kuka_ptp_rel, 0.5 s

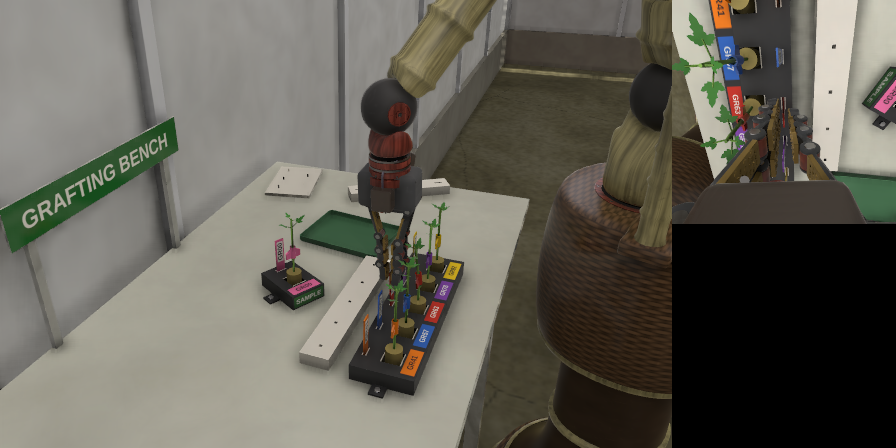R joints -59 13 34 94 3 41 -50, 295 464 96, -4 -1 -100, 95 30 -4, 10. Torso joints 247. Base. Camera -208 1210 669, 56 -68 -48, -77 -63 -1

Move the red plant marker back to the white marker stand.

PTP_REL {A1 0.01, A2 -0.01, A3 -0.03, A4 0.00, A5 0.01, A6 0.11, A7 -0.01}
GRIP(0.7)
